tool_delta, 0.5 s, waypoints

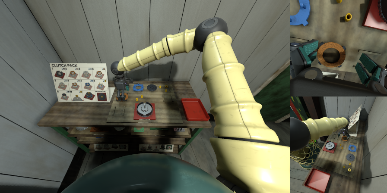R -165 533 550, 3 100 -1, -11 -1 -99, 112. Base. Head -5 45. Camera 1395, 0 71 71, 100 0 0

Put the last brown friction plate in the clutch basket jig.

R471482503501497488501 B500500500
